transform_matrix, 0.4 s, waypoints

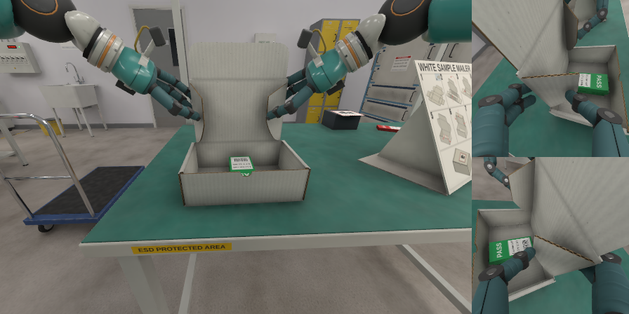R 606 -88 170, 38 69 -62, 92 -23 31, 45, tips 0 -32 146, 12 31 147, -12 30 147. L 591 99 171, 44 -66 -61, -90 -31 -31, 46, tips 0 32 146, 12 -32 146, -12 -30 147. Base. Head 0 26. Camera 199 0 238, 90 0 -44, 0 -100 0
right matrix: -0.075 0.923 0.377 0.606 0.688 -0.226 0.690 -0.088 0.722 0.311 -0.618 0.170; gripper: 0.045; thumb: 0.000 -0.032 0.146; index: 0.012 0.031 0.147; middle: -0.012 0.030 0.147
left matrix: -0.019 -0.899 0.438 0.591 -0.685 -0.308 -0.661 0.099 0.729 -0.312 -0.610 0.171; gripper: 0.046; thumb: 0.000 0.032 0.146; index: 0.012 -0.032 0.146; middle: -0.012 -0.030 0.147
base: 0.000 0.000 0.000
head: -0.001 0.450

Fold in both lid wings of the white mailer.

right matrix: -0.079 0.922 0.378 0.605 0.688 -0.224 0.691 -0.084 0.722 0.315 -0.617 0.170; gripper: 0.043; index: 0.012 0.031 0.146; middle: -0.012 0.026 0.147
left matrix: -0.021 -0.899 0.437 0.591 -0.684 -0.306 -0.662 0.095 0.729 -0.313 -0.609 0.172; gripper: 0.040; thumb: 0.000 0.027 0.146; index: 0.012 -0.027 0.146; middle: -0.012 -0.026 0.147
